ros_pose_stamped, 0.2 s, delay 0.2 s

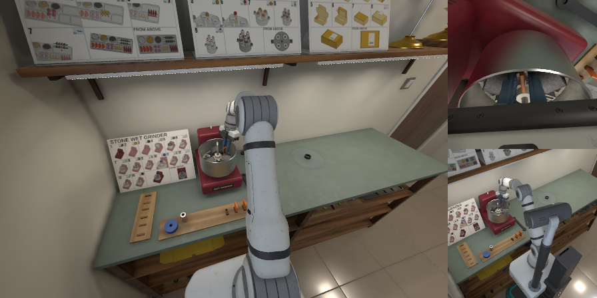R 645 -64 196, -12 22 -97, -87 -49 0, 16. Base. Camera 7 127 731, 75 -21 -63, -27 -96 0
pose: {position: {x: 0.6452, y: -0.0638, z: 0.1963}, orientation: {x: -0.854, y: 0.503, z: 0.111, w: 0.066}}
gripper: {position: 0.0160}
base: {forward: 0.0000, left: 0.0000, turn_left: 0.000}

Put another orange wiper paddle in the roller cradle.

pose: {position: {x: 0.6316, y: -0.0648, z: 0.2481}, orientation: {x: -0.871, y: 0.474, z: 0.113, w: 0.063}}
gripper: {position: 0.0240}
base: {forward: 0.0001, left: 0.0000, turn_left: 0.000}
